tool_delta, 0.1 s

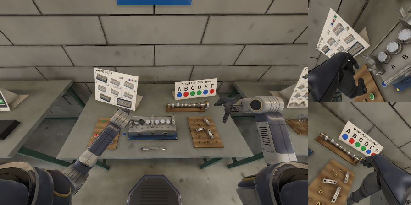R 390 495 355, 0 100 0, 0 0 100, 96, tips 15 -12 123, 21 106 124, 4 106 125, -13 107 122, -28 104 102. L -196 592 353, -32 95 -1, -1 -1 -100, 16, tips 17 -26 106, 17 -70 108, 6 -44 74, -10 -40 66, -21 -39 59. Base. Head 0 49. Camera 742, 0 75 66, 100 0 0

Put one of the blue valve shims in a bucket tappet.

R500499499500500500500 L499509537501514499504t500503501i500498500m500500500r500500500l500500500 B500500500
